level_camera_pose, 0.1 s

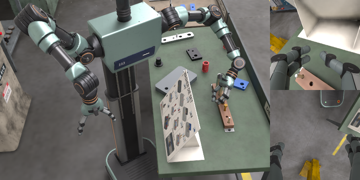R -230 997 826, 0 100 0, 87 0 48, 126, tips 0 -75 146, 12 74 147, -12 74 147. L 356 1288 1201, -57 55 -61, -48 38 79, 19, tips 0 19 146, 12 -18 146, -12 -17 146. Base. Camera 2358, -5 70 71, 100 7 0
R442749456500600500587500548126t500500500i500500500m500500500 L589822550443555439452538579019t500500500i500500500m500500500 B500500500

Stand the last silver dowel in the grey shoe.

R443750456 L593823546452572449471542586019
